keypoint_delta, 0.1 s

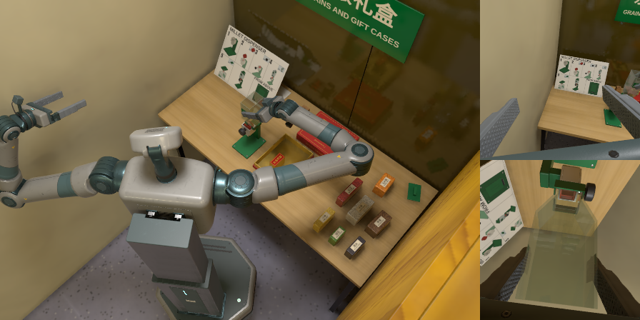R -11 1512 1134, -56 62 54, -70 0 -72, 89. L -689 1225 980, 55 37 75, 83 -24 -50, 128. Base. Camera 1848, -4 87 50, 100 4 0

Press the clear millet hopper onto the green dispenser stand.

R481510515493499494506499509 L500500499499500501499499501 B500500500
